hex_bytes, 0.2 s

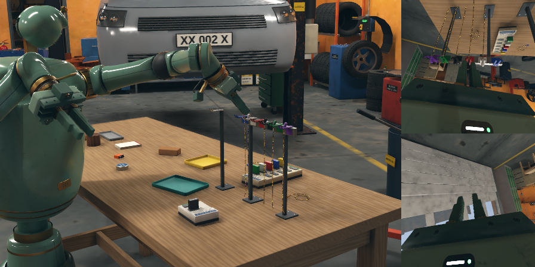R -256 239 1056, 66 57 -49, 61 -1 79, 20. L 122 277 1470, 60 77 20, -29 -3 96, 7. Base. Camera 595, -1 23 97, 100 2 0

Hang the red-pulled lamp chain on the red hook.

800800800800800800D057D27E981A8037EA79CFFF800800800
